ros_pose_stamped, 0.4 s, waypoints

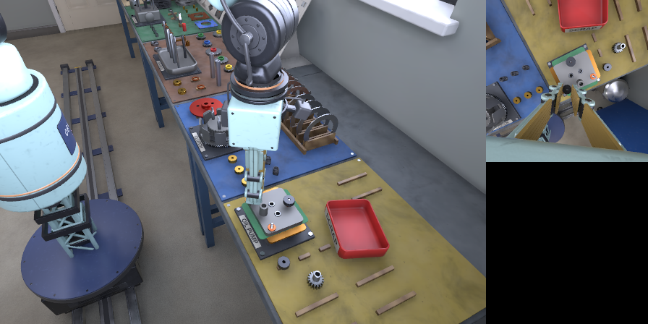R 541 -557 90, 1 0 -100, -54 -84 0, 23. Camera 344 -944 584, 29 66 -69, 92 -40 0
pose: {position: {x: 0.5406, y: -0.5571, z: 0.0901}, orientation: {x: -0.959, y: 0.283, z: -0.003, w: 0.001}}
gripper: {position: 0.0234}

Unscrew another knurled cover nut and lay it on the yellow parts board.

pose: {position: {x: 0.5398, y: -0.5552, z: 0.0902}, orientation: {x: -0.889, y: 0.459, z: 0.001, w: -0.002}}
gripper: {position: 0.0384}
